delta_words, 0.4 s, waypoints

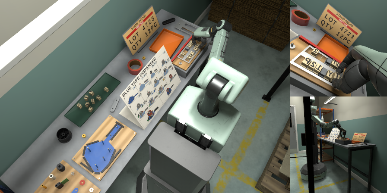R 320 1329 1150, -1 100 1, -77 -2 63, 7, tips 19 39 148, 21 74 150, 8 54 76, -14 52 67. Base. Camera 2296, -2 87 50, 100 2 0

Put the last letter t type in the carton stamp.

R down 10 tipaway 0 close 7t501513496i502488497m500500500r500499500
